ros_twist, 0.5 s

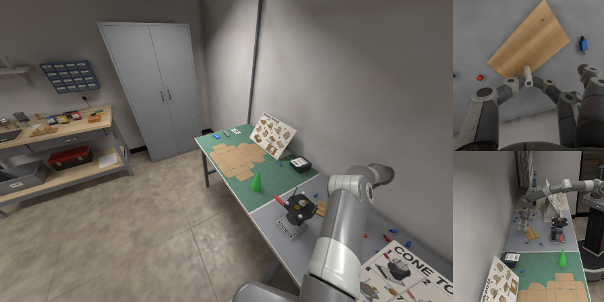R 709 -359 105, 4 2 -100, 90 43 4, 9, tips 0 -17 175, 30 97 175, 0 15 177, -30 98 175. Base. Camera 23 181 904, 75 22 -62, 28 -96 0

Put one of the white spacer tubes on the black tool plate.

twist: {linear: {x: -0.016, y: 0.040, z: 0.082}, angular: {x: 0.00, y: 0.00, z: 0.00}}
gripper: {position: 0.000}
thumb: {thumb_x: 0.000, thumb_y: 0.000, thumb_z: 0.000}
index: {index_x: 0.000, index_y: -0.006, index_z: 0.003}
middle: {middle_x: 0.000, middle_y: 0.000, middle_z: 0.000}
ring: {ring_x: 0.000, ring_y: -0.009, ring_z: 0.002}
cmd_vel: {linear: {x: 0.000, y: 0.000}, angular: {z: 0.000}}
